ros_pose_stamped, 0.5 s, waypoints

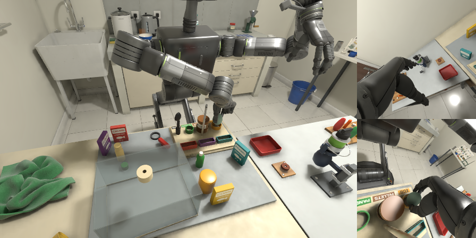R 391 26 83, -1 1 -100, -67 74 1, 35, tips 15 21 124, 24 72 125, 7 71 125, -10 42 56, -22 42 51. L 465 275 326, 0 0 -100, -100 0 0, 96, tips 15 12 123, 21 -106 124, 4 -106 125, -13 -107 122, -28 -104 102. Base. Camera 886 -328 550, -73 25 -64, 31 95 2
right_pose: {position: {x: 0.3907, y: 0.0259, z: 0.0834}, orientation: {x: 0.357, y: -0.934, z: -0.006, w: 0.002}}
right_gripper: {position: 0.0353}
right_thumb: {thumb_x: 0.0153, thumb_y: 0.0212, thumb_z: 0.1244}
right_index: {index_x: 0.0237, index_y: 0.0717, index_z: 0.1253}
right_middle: {middle_x: 0.0066, middle_y: 0.0712, middle_z: 0.1252}
right_ring: {ring_x: -0.0098, ring_y: 0.0419, ring_z: 0.0562}
right_little: {little_x: -0.0216, little_y: 0.0422, little_z: 0.0512}
left_pose: {position: {x: 0.4653, y: 0.2746, z: 0.3262}, orientation: {x: 0.707, y: -0.707, z: 0.001, w: 0.001}}
left_gripper: {position: 0.0960}
left_thumb: {thumb_x: 0.0151, thumb_y: 0.0120, thumb_z: 0.1231}
left_index: {index_x: 0.0211, index_y: -0.1057, index_z: 0.1242}
left_middle: {middle_x: 0.0040, middle_y: -0.1062, middle_z: 0.1253}
left_ring: {ring_x: -0.0125, ring_y: -0.1069, ring_z: 0.1215}
left_little: {little_x: -0.0281, little_y: -0.1044, little_z: 0.1022}
base: {forward: 0.0000, left: 0.0000, turn_left: 0.000}

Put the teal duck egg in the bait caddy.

right_pose: {position: {x: 0.3907, y: 0.0264, z: 0.0692}, orientation: {x: 0.357, y: -0.934, z: -0.007, w: 0.004}}
right_gripper: {position: 0.0203}
right_thumb: {thumb_x: 0.0162, thumb_y: 0.0329, thumb_z: 0.1224}
right_index: {index_x: 0.0236, index_y: 0.0670, index_z: 0.1244}
right_middle: {middle_x: 0.0065, middle_y: 0.0655, middle_z: 0.1234}
right_ring: {ring_x: -0.0103, ring_y: 0.0414, ring_z: 0.0567}
right_little: {little_x: -0.0212, little_y: 0.0423, little_z: 0.0513}
left_pose: {position: {x: 0.4651, y: 0.2747, z: 0.3263}, orientation: {x: 0.707, y: -0.707, z: 0.001, w: 0.000}}
